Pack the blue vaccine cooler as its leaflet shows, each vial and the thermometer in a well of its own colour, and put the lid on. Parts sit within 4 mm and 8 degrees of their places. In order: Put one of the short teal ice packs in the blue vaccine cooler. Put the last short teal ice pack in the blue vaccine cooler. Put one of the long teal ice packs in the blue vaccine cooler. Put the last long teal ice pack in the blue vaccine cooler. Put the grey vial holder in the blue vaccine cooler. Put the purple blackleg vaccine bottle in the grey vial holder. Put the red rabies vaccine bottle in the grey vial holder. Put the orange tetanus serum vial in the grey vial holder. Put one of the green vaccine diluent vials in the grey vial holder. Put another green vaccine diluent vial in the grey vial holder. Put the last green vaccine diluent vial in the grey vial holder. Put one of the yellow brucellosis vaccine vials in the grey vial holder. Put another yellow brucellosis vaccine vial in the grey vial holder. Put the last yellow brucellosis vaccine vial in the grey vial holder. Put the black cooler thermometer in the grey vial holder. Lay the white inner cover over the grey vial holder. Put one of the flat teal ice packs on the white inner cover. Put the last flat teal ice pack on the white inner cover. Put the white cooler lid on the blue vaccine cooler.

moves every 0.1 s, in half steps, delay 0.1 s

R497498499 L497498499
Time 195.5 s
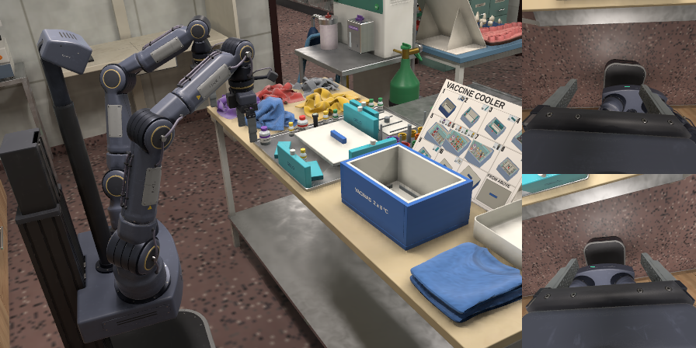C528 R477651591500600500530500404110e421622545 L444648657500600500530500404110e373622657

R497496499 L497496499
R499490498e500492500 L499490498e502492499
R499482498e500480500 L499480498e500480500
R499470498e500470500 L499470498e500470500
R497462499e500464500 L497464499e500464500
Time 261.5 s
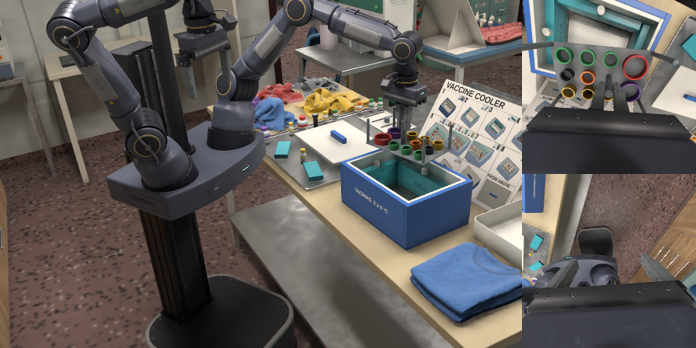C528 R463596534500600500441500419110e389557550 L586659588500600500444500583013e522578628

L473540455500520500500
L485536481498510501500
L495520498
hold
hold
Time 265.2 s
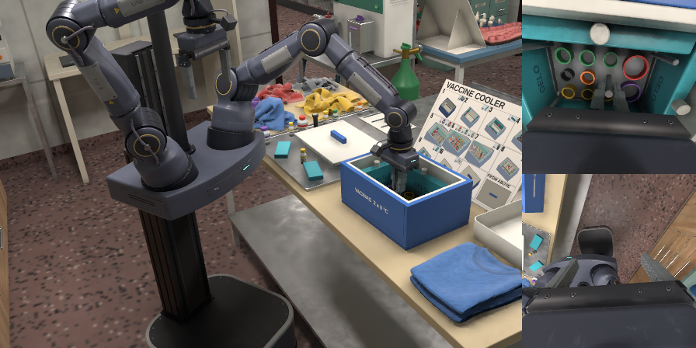C528 R463596534500600500441500419110e389557550 L581701580500600500455500589013e531595618

hold
hold
hold
L498488501
L498470501
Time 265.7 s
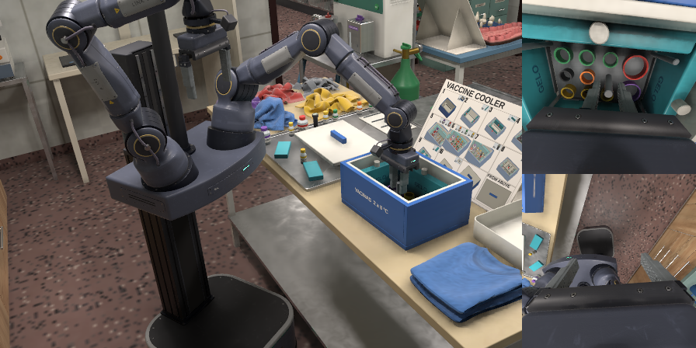C528 R463596534500600500441500419110e389557550 L581700580500600500455500589030e531594618

L498446501e484474503
L496426506500498500500
L487416519500490500500
L475414542500478500500
L464428562500468500500
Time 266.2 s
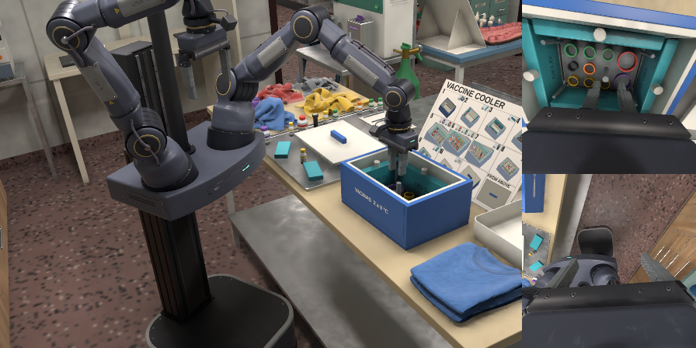C528 R463596534500600500441500419110e389557550 L578680585500600500446500584030e525582624

L459452574500464500500
L458476578501462502500
L458492578501460502500
L460500577501462502500
L460504582500462500500e470470531
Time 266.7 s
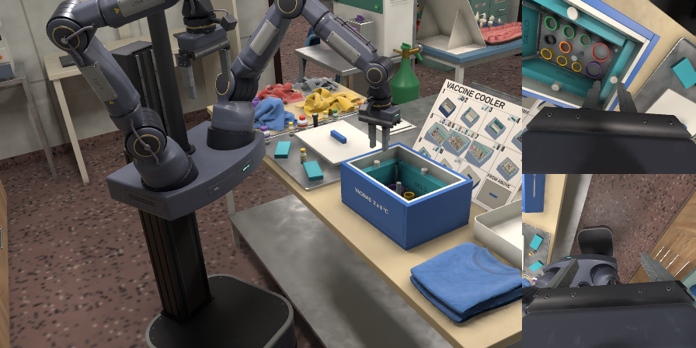C528 R463596534500600500441500419110e389557550 L568676603500600500423500563030e516569636

L462504581502462499500e470472531
L461504579502462499500e475476533
L462506581501460502503e477478537
L463506583501460502500e477482537
L463506583500462500500e477484537
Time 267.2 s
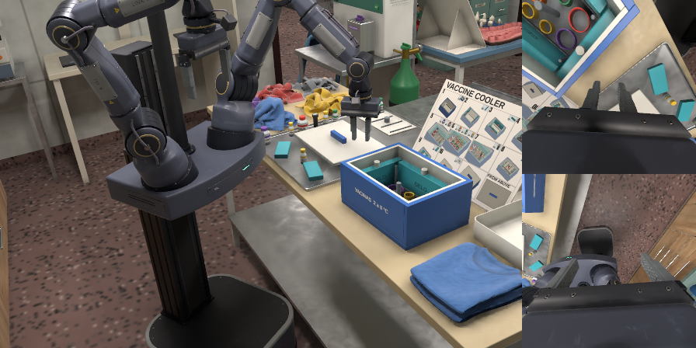C528 R463596534500600500441500419110e389557550 L558678627500600500404500529030e509563645

L464506580500462500500
L462506581500462500500
L462506581500462500500
L460506582500460500503
L461506579501460502500
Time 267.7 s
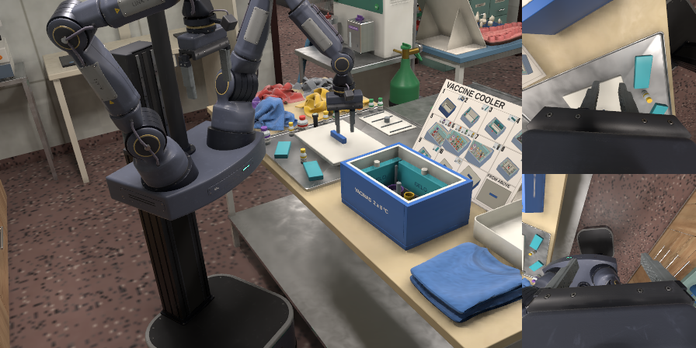C528 R463596534500600500441500419110e389557550 L549680646500600499400500498036e503559656

L460506577503462501500
L458506576502462499500
L455506575500462500503
L453506576500460500500
L453506576501460502500
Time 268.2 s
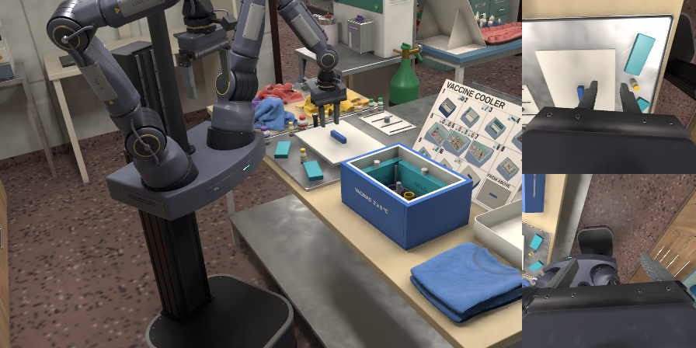C528 R463596534500600500441500419110e389557550 L538682667500600499409500459039e496557666

L452506572501462502500
L450506569500462500500
L447506568502462499500
L444506569502462499503
L443506568500462500500
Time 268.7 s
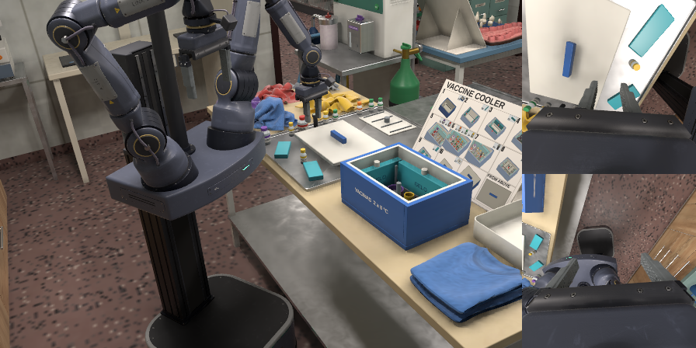C528 R463596534500600500441500419110e389557550 L524684685500600499428500431039e489556675

L440506562501462502500
L436506562501460502500
L434508558502460499500
L430508558502460499500e474500516
L425508553501462502500e478500514
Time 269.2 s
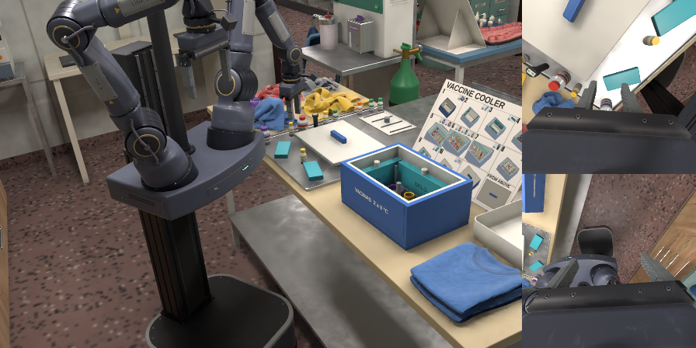C528 R463596534500600500441500419110e389557550 L509685700501600500454500411042e481556681

L424508550501462502500e479502516
L421512549500462500500e473504523
L416516547500462500500e464508532
L421524540501464502500e460514542
L434534530501472502500e463520550
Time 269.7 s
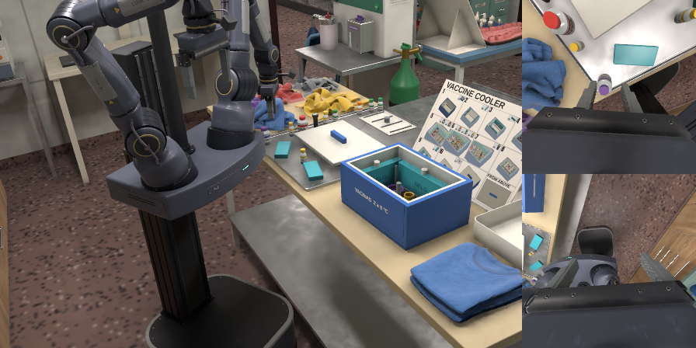C528 R463596534500600500441500419110e389557550 L489690712500600499486499401042e471558689

L457530517503482501500
L479516507
hold
hold
hold
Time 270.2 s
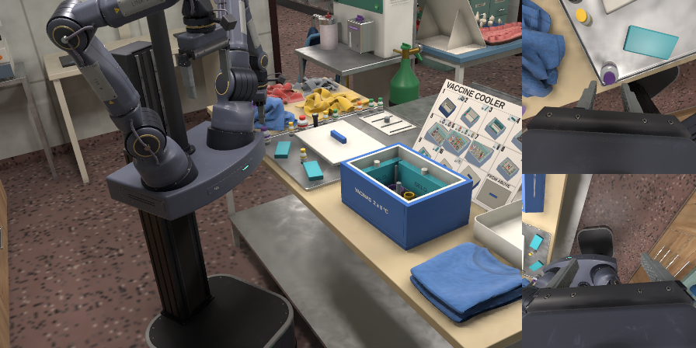C528 R463596534500600500441500419110e389557550 L483694714500600500495500400042e469561694

L500498500
L500500500
L503516501
L504532500
L504536498
L502530499
